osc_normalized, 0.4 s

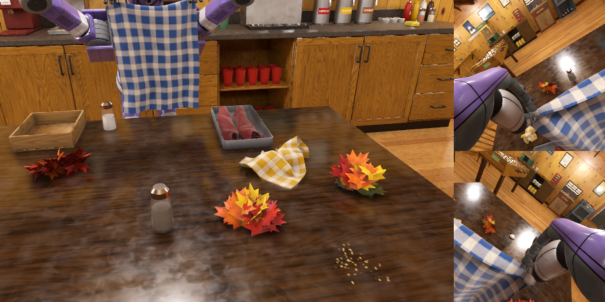R 528 -117 1205, 17 0 -99, 99 3 17, 0, tips 15 48 121, 21 56 125, 4 51 123, -13 50 122. L 522 102 1204, 16 0 -99, -99 -1 -16, 0, tips 14 -44 122, 21 -56 125, 5 -55 123, -13 -54 122. Base. Camera 1653 -156 1258, -85 28 -44, 31 95 0

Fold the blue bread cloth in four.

[0.001, -0.159, -0.198, -0.010, 0.063, 0.144, 1.00, 0.000, 0.000, 0.000, 0.000, 0.000, 0.000, 0.000, 0.000, 0.000, 0.000, 0.000, 0.000, -0.126, -0.182, -0.174, 0.002, 0.051, 0.014, 1.00, 0.000, 0.000, 0.000, 0.000, 0.000, 0.000, 0.000, 0.000, 0.000, 0.000, 0.000, 0.000, 0.000, 0.000, 0.000]
